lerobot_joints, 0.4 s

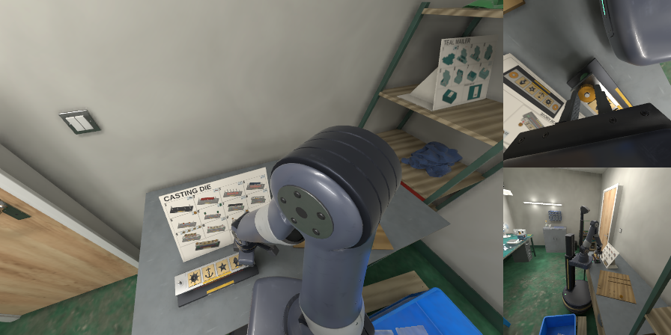R joints -52 26 125 0 29 137, 224 212 100, 0 0 -100, -100 -9 0, 29. Torso joints 537. Base. Head 9 45. Camera 20 167 765, 70 11 -71, 16 -99 0
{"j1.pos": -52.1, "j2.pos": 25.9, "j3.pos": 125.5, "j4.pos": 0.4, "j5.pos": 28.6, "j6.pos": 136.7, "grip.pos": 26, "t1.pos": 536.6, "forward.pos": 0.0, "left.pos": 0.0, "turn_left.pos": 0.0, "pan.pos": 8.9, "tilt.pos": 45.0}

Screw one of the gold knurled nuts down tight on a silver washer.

{"j1.pos": -52.1, "j2.pos": 25.7, "j3.pos": 125.5, "j4.pos": 0.2, "j5.pos": 28.5, "j6.pos": 167.0, "grip.pos": 0, "t1.pos": 536.5, "forward.pos": -0.2, "left.pos": 0.0, "turn_left.pos": 0.0, "pan.pos": 9.0, "tilt.pos": 45.0}
